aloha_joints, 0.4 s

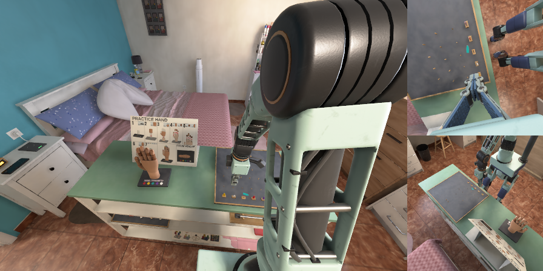R joints -26 16 -23 132 11 34 84, 374 29 958, 0 0 -100, -100 0 0, 0. Torso joints 398. Base. Camera 5 142 1544, 76 6 -65, 8 -100 0
[-0.459, 0.277, -0.409, 2.305, 0.198, 0.589, 1.470, 0.00, 0.398, 0.000, 0.000, 0.000]

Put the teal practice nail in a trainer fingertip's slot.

[-0.332, 0.287, -0.366, 2.324, 0.327, 0.554, 1.308, 0.11, 0.398, 0.000, 0.000, 0.000]
